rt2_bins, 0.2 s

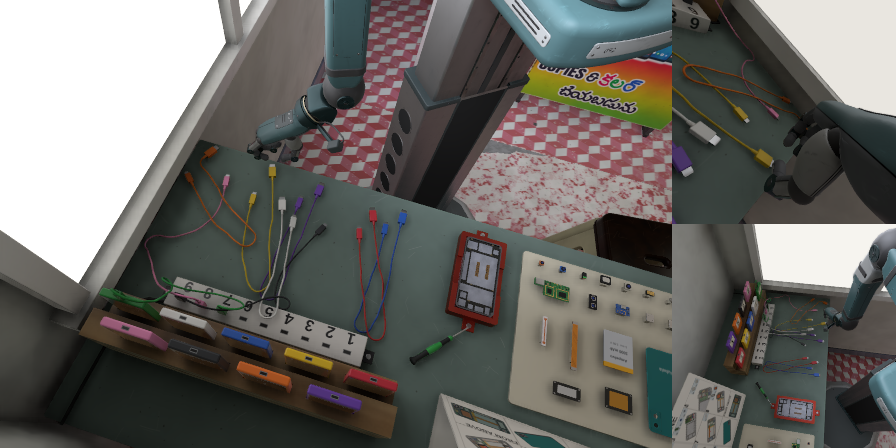R -64 -472 837, 1 -10 -99, -33 -94 9, 12, tips 17 28 106, 18 67 108, 6 43 74. Base. Camera 456 -595 1599, -39 22 -89, 36 93 7

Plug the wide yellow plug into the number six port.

0 133 122 116 129 132 135 221 128 128 128 128 128 128 128 128 128 128 128 128
